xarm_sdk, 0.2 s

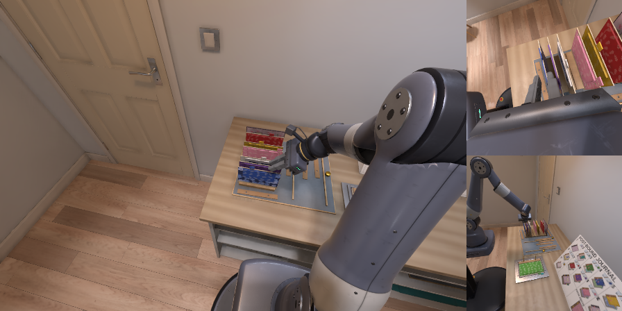R 450 127 177, 1 64 -77, 100 2 3, 15. Base. Camera 16 171 731, 62 14 -77, 22 -97 0
arm.set_servo_cartesian([450.3, 127.3, 176.8, 177.6, -40.0, 92.4])
arm.set_gripper_position(116)
base.move(0.0, 0.0, 0.0)

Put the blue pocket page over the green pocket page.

arm.set_servo_cartesian([451.5, 126.4, 164.4, 177.7, -39.9, 92.3])
base.move(0.0, -0.1, 0.0)
